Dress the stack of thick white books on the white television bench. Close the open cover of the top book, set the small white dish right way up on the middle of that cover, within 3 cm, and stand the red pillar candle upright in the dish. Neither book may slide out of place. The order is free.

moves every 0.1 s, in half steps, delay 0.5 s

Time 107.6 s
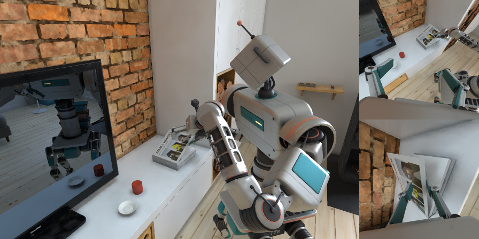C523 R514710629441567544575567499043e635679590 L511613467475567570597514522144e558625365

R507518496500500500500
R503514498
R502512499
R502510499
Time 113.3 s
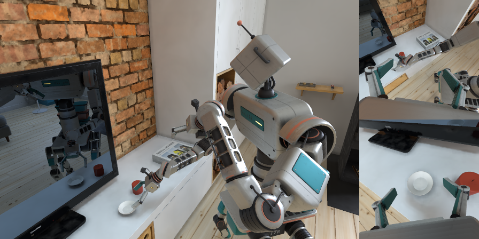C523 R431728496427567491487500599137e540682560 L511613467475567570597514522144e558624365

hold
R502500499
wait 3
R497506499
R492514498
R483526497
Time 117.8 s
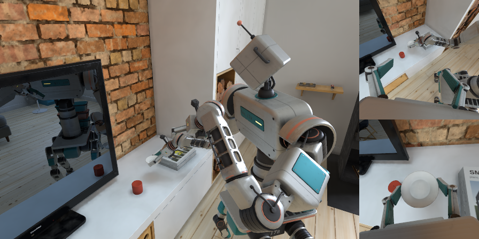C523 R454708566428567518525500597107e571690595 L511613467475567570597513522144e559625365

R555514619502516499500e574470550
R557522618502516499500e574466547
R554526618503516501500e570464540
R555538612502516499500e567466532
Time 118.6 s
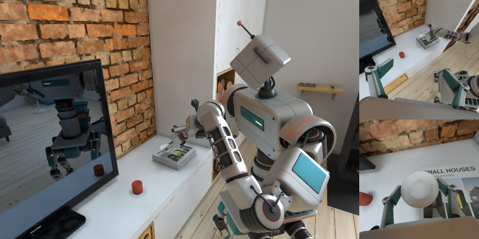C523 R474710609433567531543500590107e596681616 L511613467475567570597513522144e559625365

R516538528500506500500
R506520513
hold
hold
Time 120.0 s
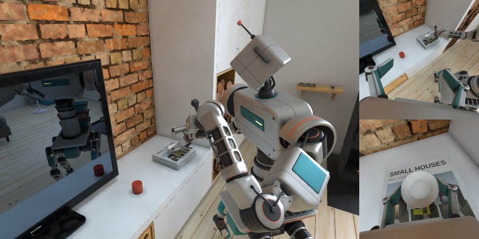C523 R486725635438567541555500583107e610675621 L511613467475567570597514522144e559624365

hold
hold
hold
hold
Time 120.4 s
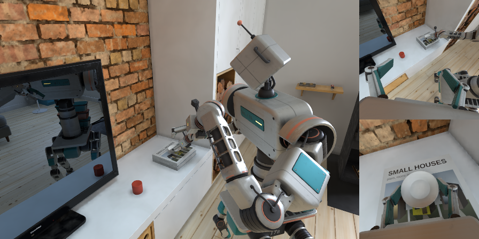C523 R486727635438567541555500583107e610675621 L511613467475567570597514522144e559624365

hold
R502500499500500500525
hold
hold
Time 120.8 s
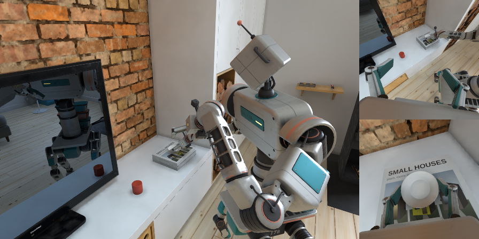C523 R486727635438567541555500583107e610675621 L511613467475567570597514522144e559624365

hold
hold
hold
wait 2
R503492498
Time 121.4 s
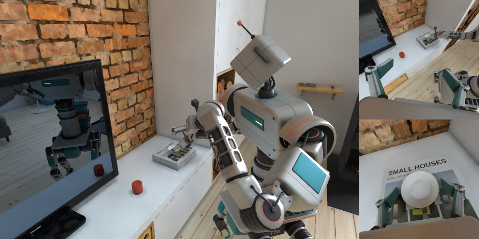C523 R486727635438567541555500583132e610675621 L511613467475567570597514522144e559624365

R509482492
R514466481
R516452466500498500500
R508442447500492500500
R496440426500488500500
R479448406499482498500e477514491
R464460395499478498497e458522487
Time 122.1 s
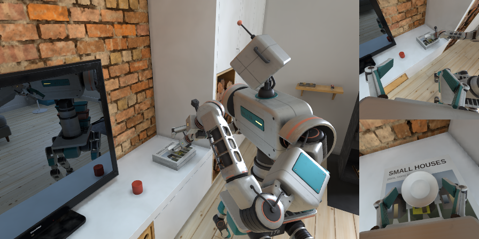C523 R487726634438567541555500583132e611675621 L511613467475567570597514522144e559624365

R452472388499474498500e445524486
R448480386500472500491e436524487
R443486385500472500500e431524486
R441490386500472500494e427522484
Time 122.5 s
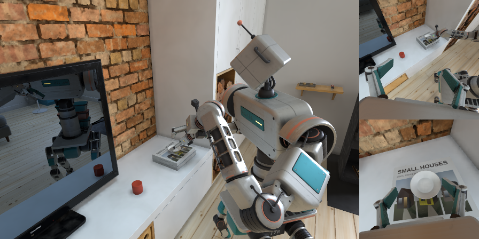C523 R489717626437567538552500585132e612675620 L511613467475567570597514522144e559624365

R439494387499472498500e423520479
R439498387499472498495e424518476
R439502387497472499500e424516472
R436504386498472501494e422514470
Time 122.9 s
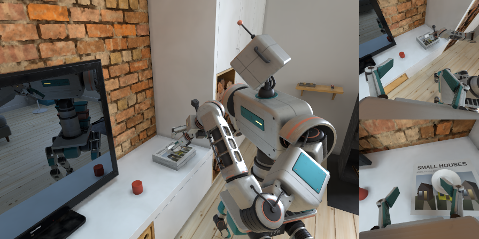C523 R481711607432568529539500592123e604679618 L511613467475567570597514522144e559624365

R436508386498472501500e421512468
R436510389499472498494e420508467
R434516390499472498500e422504465
R434518393497472499500e424500464
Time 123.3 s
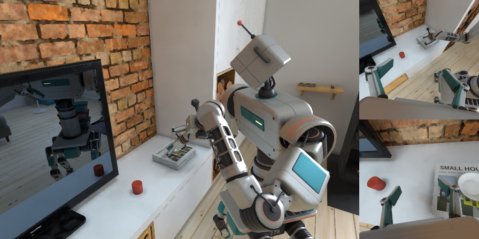C523 R471710586429568518523499597112e590683614 L511613467475567570597514522144e559624365

R433528396497472499500e426498465
R434534400497472499500e429496465
R438542414500476500500
R445542431498480501500
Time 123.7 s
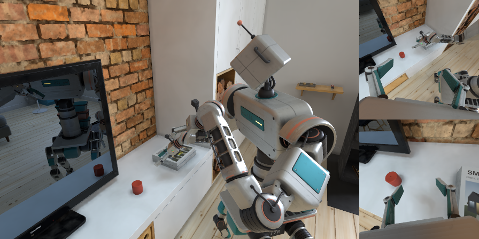C523 R460711566427568506507499600100e576686607 L511613467475567570597514522144e559624365

R459538453498486501500
R472530473
R487518487
R495508496
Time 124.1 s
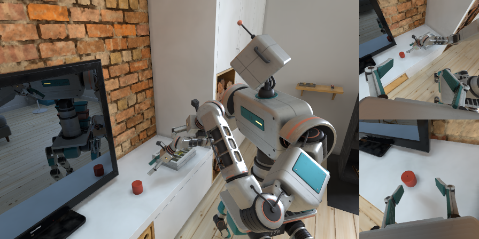C523 R447715547428569493491500600100e562686600 L511613467475567570597514522144e559624365

R499502498499498498500
hold
hold
hold
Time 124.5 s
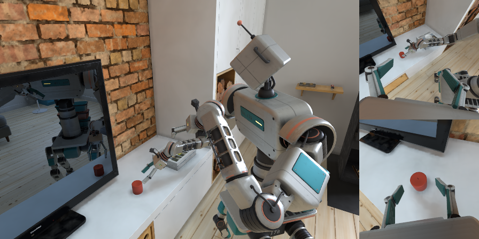C523 R439722537429569487481499598100e554684595 L511613467475567570597514522144e559624365

R497506499
R493514500
R486526497
R478536496
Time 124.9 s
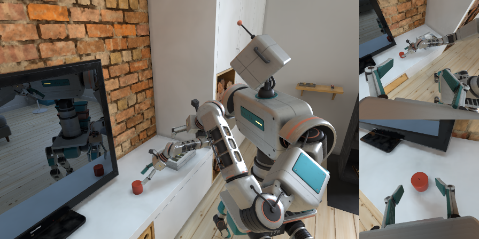C523 R438723537429569486480500598100e553684595 L511613467475567570597514522144e559624365

R468546492
R464552493
R466552492e480498470
R470546494
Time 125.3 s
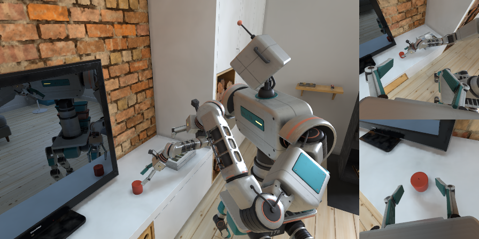C523 R438725537429569486480500598100e553684595 L511613467475567570597514522144e559624365

R477534494
R483522499501500502460
R492514498500500500460
R496506498500500500460
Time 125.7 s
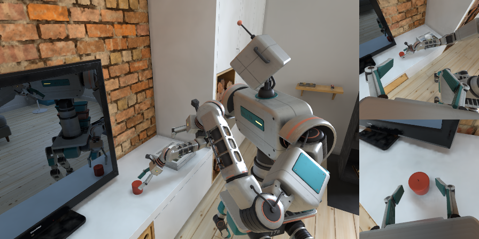C523 R432733536429569486480500598100e550684592 L511613467475567570597514522144e559624365

R499502498498500501468
hold
R500500500
R500500500500500500500
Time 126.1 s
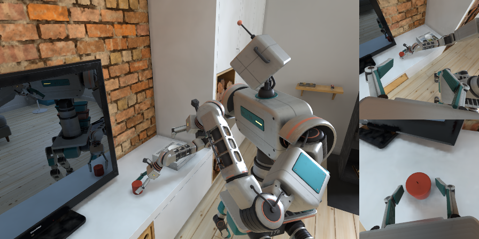C523 R428739535429569486480500598096e546683588 L511613467475567570597514522144e559624365

hold
hold
hold
hold
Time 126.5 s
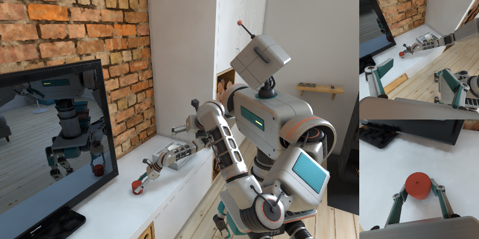C523 R428739535429569486480500598066e546683587 L511613467475567570597514522144e559624365

R502490503500502500500
R504476509500506500500
R510452522500510500500
R520436537500514500500
R534424559500518500500e539510529
R545422576500520500500e550512536
R554428592500522500500
R557438601501524502500
R561448606501524502500
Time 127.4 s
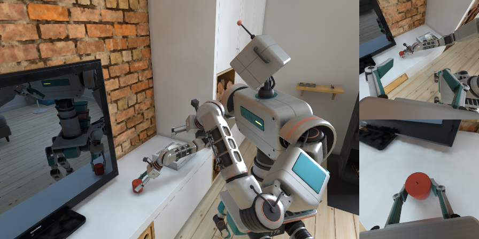C523 R429736536429569488483500599066e547683588 L511613467475567570597514522144e559624365

R561456611502526499500
R562462612502524499500e566500542
R565466613502524499500
R566472614500524500500
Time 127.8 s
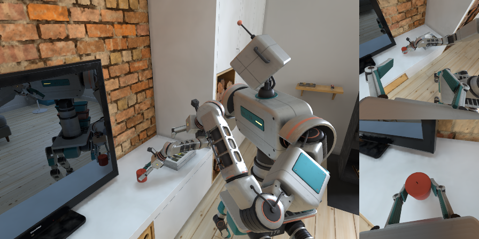C523 R436722548428569495494500600066e555685595 L511613467475567570597514522144e559624365

R567474616500526500500
R566480614500526500500e573488541
R567484616503524501500e574488535
R567488616503524501500
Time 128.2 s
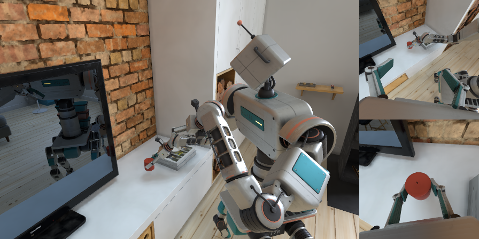C523 R447714567428569506508500600066e566685604 L511613467475567570597514522144e559624365

R570492617502524499500
R569494615502524499500
R569500615502524499500e574476525
R566510614502526499500e575480515
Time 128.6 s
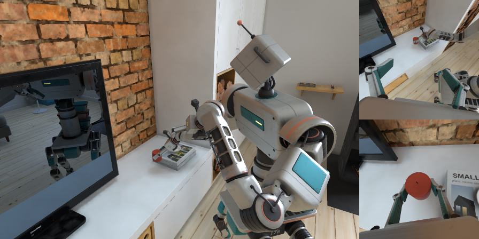C523 R458709587429569516523501597066e579683612 L511613467475567570597513522144e559624365

R566518610500526500500e570480508
R560528597503522501500e563484504
R549532581503518501500
R535532556502514499500
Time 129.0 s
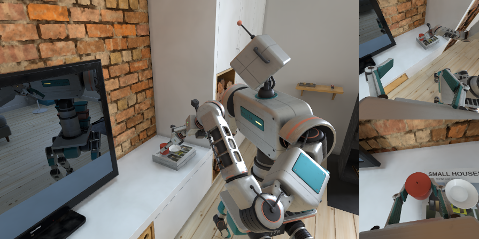C523 R471708607432569526536501593066e593680619 L511613467475567570597514522144e559624365

R522526536500510500500
R511516517500506500500
hold
hold
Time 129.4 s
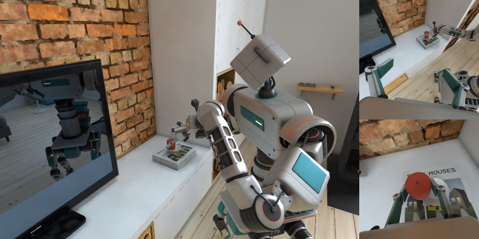C523 R482711626437569535549501587066e605676622 L511613467475567570597514522144e559624365

hold
hold
R500500500
R500506500
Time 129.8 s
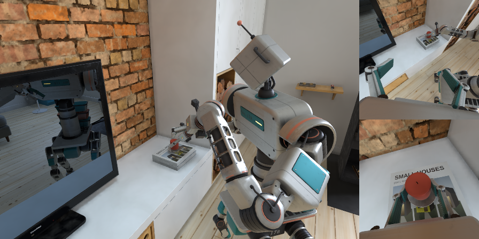C523 R487716634439569540555500584066e610675621 L511613467475567570597514522144e558624365

R500510500
R500512500
R500512500
R502512499
R502512499
R502512499
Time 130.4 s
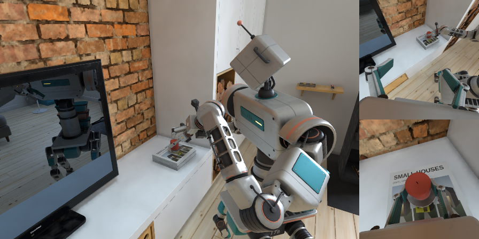C523 R487716634440569540555500583066e610675621 L511613467475567570597514522144e558624365

R500512500
R500514500
R500512500
R500498500
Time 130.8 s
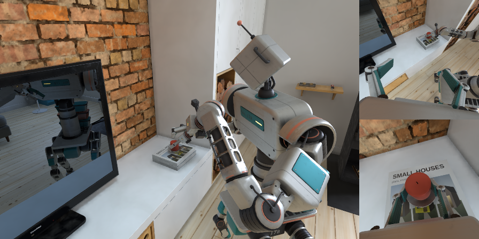C523 R487719634440569540555500583066e610675621 L511613467475567570597514522144e558624365

hold
hold
hold
hold
